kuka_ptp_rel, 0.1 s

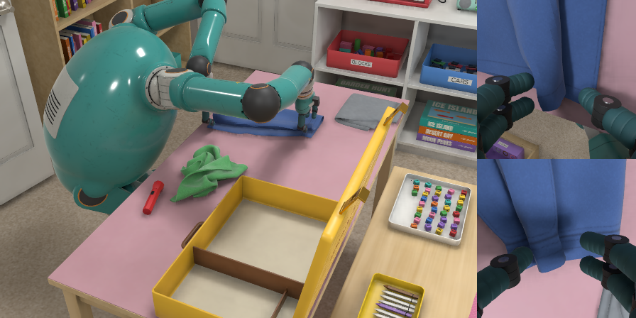R joints 118 103 -87 122 97 -55 6, 512 -286 41, 31 26 -91, 70 58 41, 39, tips 0 -29 146, 12 27 147, -12 27 147. L joints 153 4 -87 106 -75 91 -10, 263 -116 43, 31 27 -91, -70 -59 -41, 37, tips 0 27 146, 12 -26 147, -12 -26 147. Torso joints 294. Base. Camera -351 -1572 978, 35 74 -58, 90 -44 -1

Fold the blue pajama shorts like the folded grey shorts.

R: PTP_REL {A1 -0.14, A2 1.16, A3 0.11, A4 0.69, A5 0.36, A6 -0.01, A7 -0.58}
R: GRIP(38.5)
L: PTP_REL {A1 0.10, A2 -0.27, A3 0.13, A4 -0.27, A5 0.11, A6 0.08, A7 0.02}
L: GRIP(36.1)
